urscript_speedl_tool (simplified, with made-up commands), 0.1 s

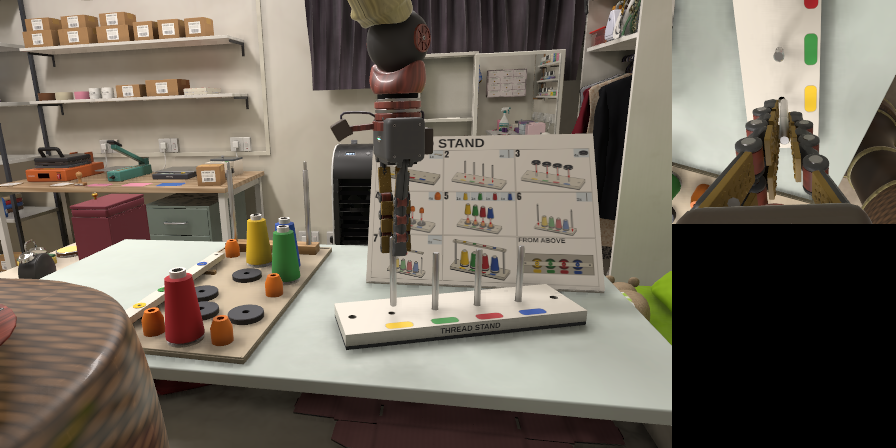R 84 204 672, 0 100 0, 15 0 -99, 8. Base. Camera 1142, -1 25 97, 100 3 0

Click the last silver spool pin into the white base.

speedl(in_tool([-0.006, -0.014, 0.000, 0.00, 0.00, 0.00]), a=5)
rq_move(255)
set_base([0.000, 0.000, 0.00])
